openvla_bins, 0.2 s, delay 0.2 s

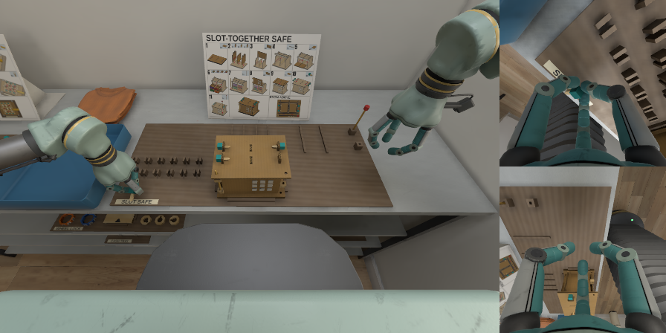R 335 -56 484, 0 57 82, -50 71 -50, 27, tips 0 -22 146, 18 11 146, -19 11 146. L -348 65 593, 0 58 82, 14 -81 57, 7, tips 0 5 145, 14 -6 147, -14 -5 146. Base. Head 0 54. Camera 560, 0 -58 -82

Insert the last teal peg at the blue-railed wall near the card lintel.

128 128 128 128 128 128 50 128 128 128 128 128 128 128 128 128 128 123 122 128 128 128 0 128 128 128 128 128 128 128 128 128 128 128 128 128 128
